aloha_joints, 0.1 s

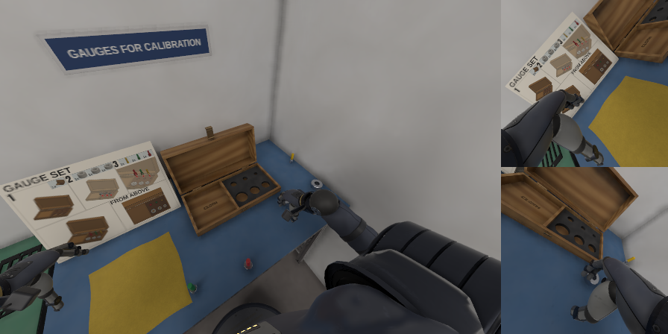R joints -25 35 10 135 24 -73 22, 366 -321 60, 0 0 -100, 100 -5 0, 61, tips 15 9 124, 24 85 125, 6 85 125, -10 40 67, -21 39 59. L joints -3 39 14 132 46 -89 5, 420 320 153, 0 0 -100, -97 24 0, 96, tips 15 12 123, 21 -106 124, 4 -106 125, -13 -107 122, -28 -104 102. Torso joints 790. Base. Camera 123 -37 644, 64 -32 -70, -45 -89 0
[-0.058, 0.679, 0.238, 2.305, 0.806, -1.554, 0.094, 1.00, 0.015, 0.012, 0.123, 0.021, -0.106, 0.124, 0.004, -0.106, 0.125, -0.013, -0.107, 0.122, -0.028, -0.104, 0.102, -0.438, 0.606, 0.168, 2.365, 0.414, -1.275, 0.380, 0.63, 0.015, 0.009, 0.124, 0.024, 0.085, 0.125, 0.006, 0.085, 0.125, -0.010, 0.040, 0.067, -0.021, 0.039, 0.059, 0.790, 0.000, 0.000, 0.000]

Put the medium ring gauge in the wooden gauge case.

[-0.055, 0.679, 0.234, 2.303, 0.804, -1.555, 0.095, 1.00, 0.015, 0.012, 0.123, 0.021, -0.106, 0.124, 0.004, -0.106, 0.125, -0.013, -0.107, 0.122, -0.028, -0.104, 0.102, -0.369, 0.613, 0.167, 2.311, 0.422, -1.301, 0.395, 0.64, 0.015, 0.009, 0.124, 0.024, 0.085, 0.125, 0.006, 0.085, 0.125, -0.010, 0.040, 0.067, -0.021, 0.039, 0.060, 0.790, 0.000, 0.000, 0.000]
